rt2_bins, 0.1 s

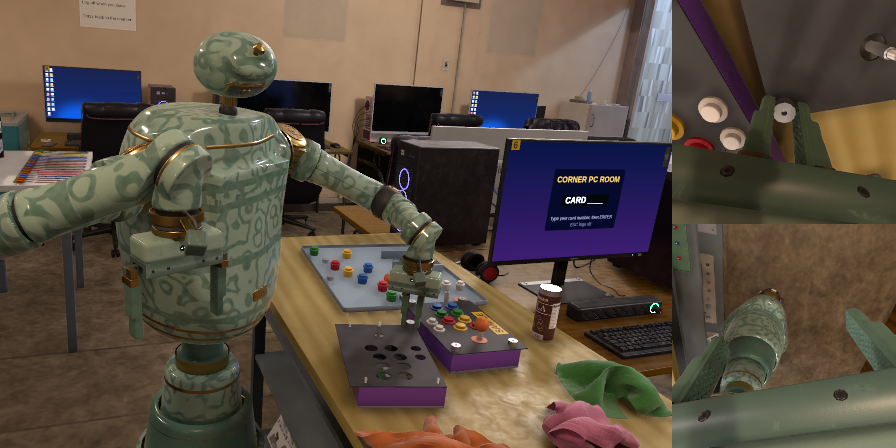R 274 -436 1111, 0 1 -100, -40 -92 -1, 110. L 450 164 907, 0 0 -100, -99 -10 0, 18. Base. Camera 742 -1028 1463, -37 89 -27, 91 40 7

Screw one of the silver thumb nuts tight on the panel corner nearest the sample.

0 128 128 128 128 128 128 0 128 127 128 128 128 131 177 128 128 128
